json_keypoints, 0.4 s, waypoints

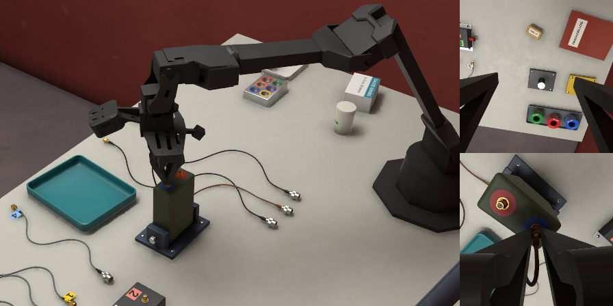R 425 -104 955, 0 0 -100, -62 79 0, 7. L 397 470 1119, -3 -7 -100, 1 100 -7, 66. Camera -73 715 1734, 34 -72 -60, -88 -47 6
{"right": {"points": [425.1, -103.5, 1075.2, 433.1, -114.7, 955.2, 416.1, -93.1, 955.2]}, "left": {"points": [400.9, 477.6, 1238.4, 397.3, 512.5, 1115.9, 396.4, 426.7, 1121.7]}}

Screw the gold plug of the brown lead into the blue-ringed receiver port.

{"right": {"points": [426.3, -105.7, 1075.1, 423.2, -117.3, 955.3, 427.9, -97.9, 955.0]}, "left": {"points": [401.0, 477.7, 1238.6, 397.4, 512.7, 1116.1, 396.5, 426.9, 1121.7]}}
